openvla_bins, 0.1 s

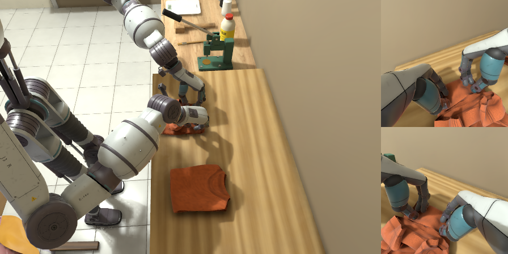R 8 -11 1127, -9 35 93, 99 -8 12, 7, tips 21 44 153, 30 72 154, 6 72 154. L 3 -87 1184, -5 81 58, -100 -3 -3, 7, tips 21 -44 153, 30 -72 154, 6 -71 154. Base. Camera 922, 0 -60 -80

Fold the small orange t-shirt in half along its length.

127 128 128 128 129 127 38 128 126 128 128 130 128 128 130 128 127 128 128 127 129 127 37 128 130 128 128 127 128 128 126 128 128 128 128
